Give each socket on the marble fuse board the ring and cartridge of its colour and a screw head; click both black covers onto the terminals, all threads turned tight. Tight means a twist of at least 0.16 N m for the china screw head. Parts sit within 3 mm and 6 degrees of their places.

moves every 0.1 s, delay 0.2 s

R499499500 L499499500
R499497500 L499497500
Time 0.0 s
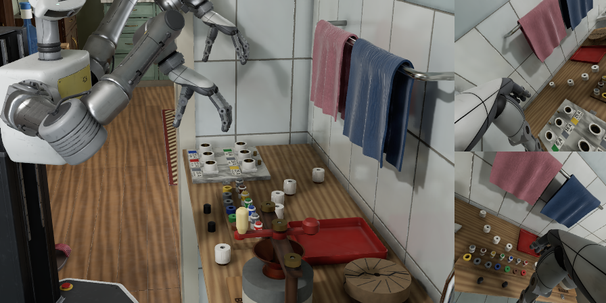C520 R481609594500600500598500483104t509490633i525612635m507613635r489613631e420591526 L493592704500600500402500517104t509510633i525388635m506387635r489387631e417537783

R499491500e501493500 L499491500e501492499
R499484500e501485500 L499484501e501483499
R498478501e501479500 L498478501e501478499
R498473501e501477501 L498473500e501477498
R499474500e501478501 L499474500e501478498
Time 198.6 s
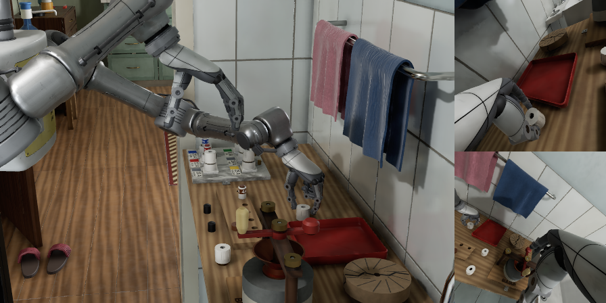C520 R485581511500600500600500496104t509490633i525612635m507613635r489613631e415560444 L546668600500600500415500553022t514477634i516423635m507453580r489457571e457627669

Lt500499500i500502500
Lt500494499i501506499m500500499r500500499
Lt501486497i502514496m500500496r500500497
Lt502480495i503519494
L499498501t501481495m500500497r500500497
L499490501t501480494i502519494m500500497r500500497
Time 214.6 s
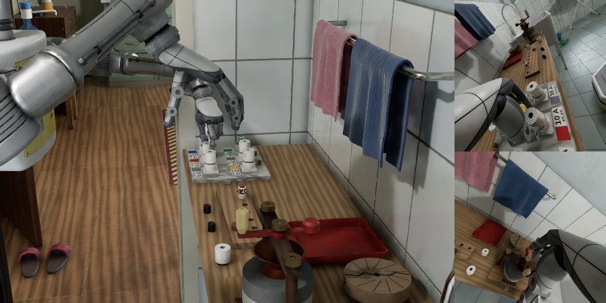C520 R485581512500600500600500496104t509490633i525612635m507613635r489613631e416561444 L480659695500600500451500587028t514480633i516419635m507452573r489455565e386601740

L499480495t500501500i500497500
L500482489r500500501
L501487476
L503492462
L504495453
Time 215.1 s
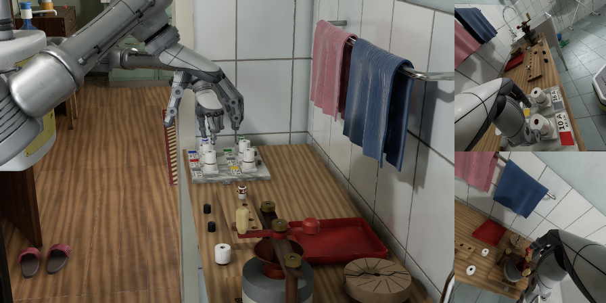C520 R485581512500600500600500496104t509490633i525612635m507613635r489613631e416561444 L481651693500600500451500587031t513482634i516416635m507453580r489457571e387597741

L504497449
L503498447
L503499448
L503499448
L504499448e533529477
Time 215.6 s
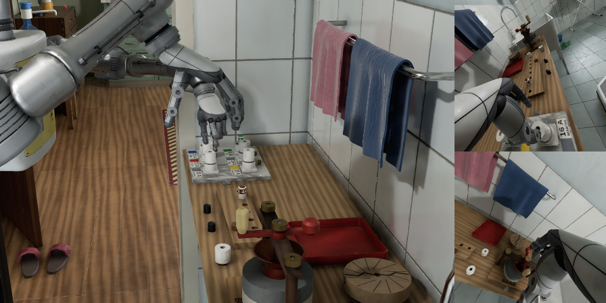C520 R485581512500600500600500496104t509490633i525612635m507613635r489613631e416561444 L483649668499600501451499587031t513482634i516416635m507453580r489457571e399604737

L504499447
L504499447
L503499448
L503499448
L503499449
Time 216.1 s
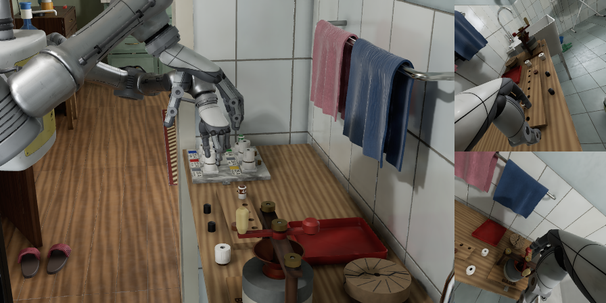C520 R485581511500600500600500496104t509490633i525612635m507613635r489613631e416561444 L486649639500600501451499587031t513482634i516416635m507453580r489457571e417618725

L504499448
L504499448
L503499449499501500500
L503499449
L504499449e525511454
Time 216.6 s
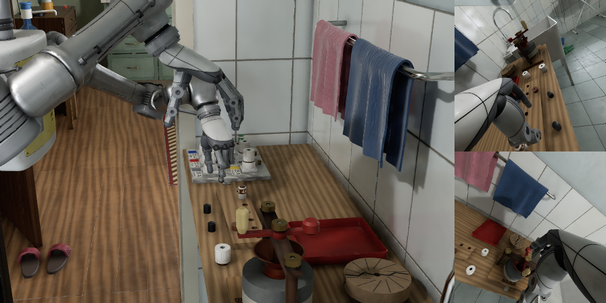C520 R485581511500600500600500496104t509490633i525612635m507613635r489613631e416560444 L488649610500600501451499587031t513482634i516416635m507453580r489457571e436627704

L503499449500500499500
L503499448
L504499449
L504499449
L504501450
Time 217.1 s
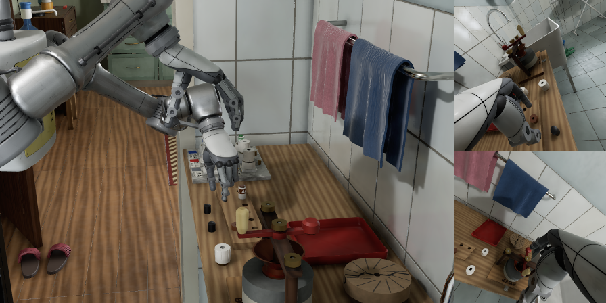C520 R485581511500600500600500496104t509490633i525612635m507613635r489613631e416561444 L491649578499600501451499587031t513482634i516416635m507453580r489457571e452631674

L503503450
L503510456499501499500
L503518464
L501523477
L500522490
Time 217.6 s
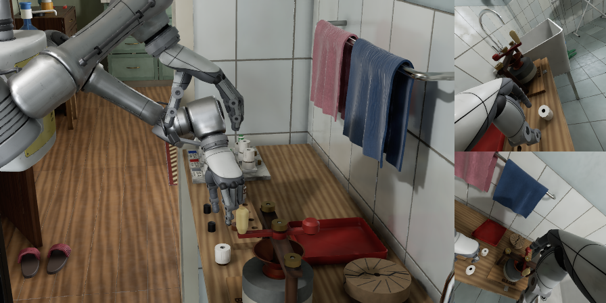C520 R485581511500600500600500496104t509490633i525612635m507613635r489613631e416561444 L493651554499600501452499588031t513482634i516416635m507453580r489457571e457631655

L500518498
L500512501
L499507501
hold
hold
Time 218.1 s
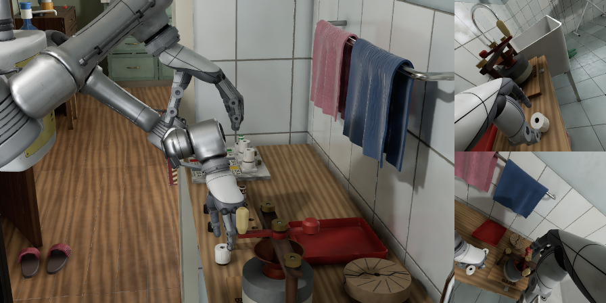C520 R485581511500600500600500496104t509490633i525612635m507613635r489613631e416561444 L494662546500600500452500588031t513482634i516416635m507453580r489457571e454635649

hold
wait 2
L500499502
hold
L499499502
L499499502
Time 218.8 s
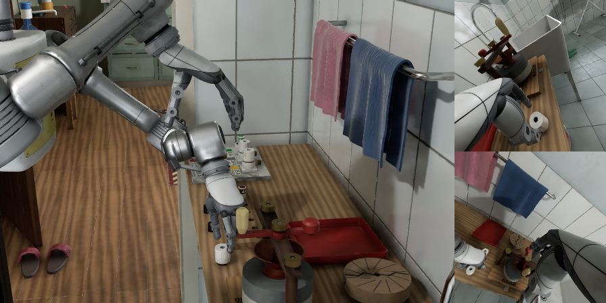C520 R485581511500600500600500496104t509490633i525612635m507613635r489613631e416561444 L494663547500600500452500588031t513482634i516416635m507453580r489457571e454635649

hold
hold
L499505501t500497500i500503500
L499510501t501495500i500505500
L499511501t501495500i500505500
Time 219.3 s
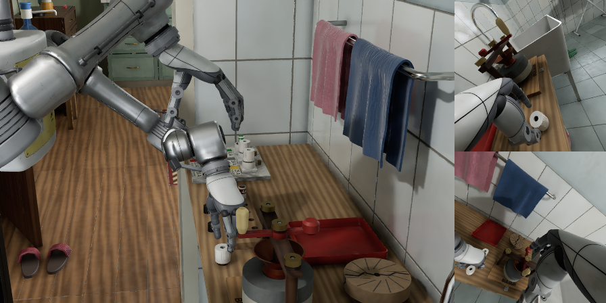C520 R485581511500600500600500496104t509490633i525612635m507613635r489613631e416561444 L494663547500600500452500588031t513482634i516416635m507453580r489457571e454635649

L499509501t501496500i500505500
L499506501t501496500i500505500
L499504501t501496500i500505500
Lt501496500i500505500
Lt501496500i500505500
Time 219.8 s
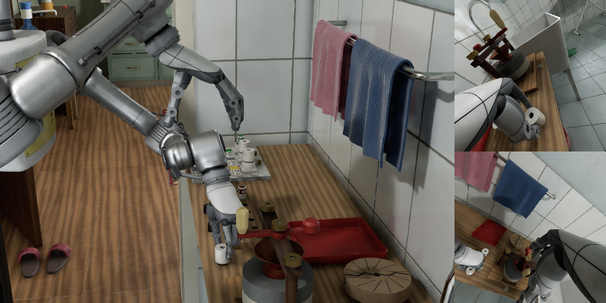C520 R485581511500600500600500496104t509490633i525612635m507613635r489613631e416561444 L494668547500600500452500588020t514475634i516424636m507453580r489457571e452637650

Lt500497499i500504499
Lt501489497i502511497m500500498r500500498
Lt502482495i503518494m500500496r500500497
Lt502480495i503519494r500500497
L499497501t501480495m500500497r500500497
L499490501t502480495m500500497r500500497
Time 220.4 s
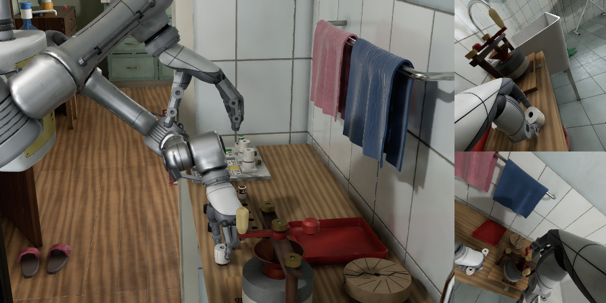C520 R485581511500600500600500496104t509490633i525612635m507613635r489613631e416561444 L494669547500600500452500588016t515473634i517428635m507453578r489456569e452638650

L499480501500499500500t502480495m500500497r500500497
L499467503500496500500t502480495m500500497r500499497
L498456507500493500500t502480495m500500497r500499497
L497454516500491500500t502480495m500500497r500499497
L496458526500490500500t502480495m500500497
